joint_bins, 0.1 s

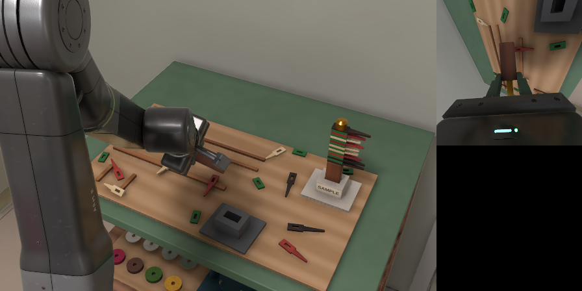R joints -10 25 114 -2 2 -68, 540 17 964, 62 11 -78, -78 21 -59, 32. Torso joints 447. Base. Camera -165 -300 1655, 70 26 -66, 31 -95 -4

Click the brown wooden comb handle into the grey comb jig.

130 124 132 149 120 134 1 128 128 128 128
